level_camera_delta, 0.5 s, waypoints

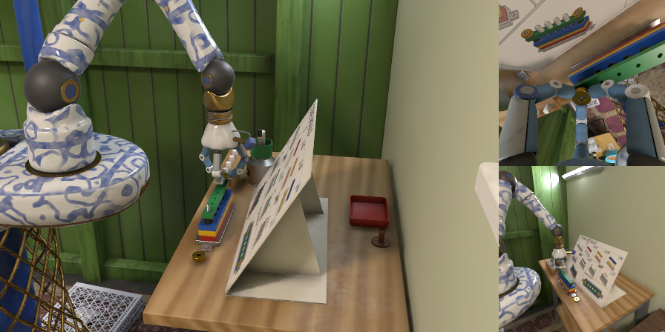R -64 584 1187, 2 100 1, -94 2 -35, 22, tips 0 -20 132, 17 9 132, -16 9 132. Base. Camera 669, 0 42 91, 100 0 0

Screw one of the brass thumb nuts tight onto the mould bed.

R501500500502593500503t500498500i501501500m499500500 B500500500
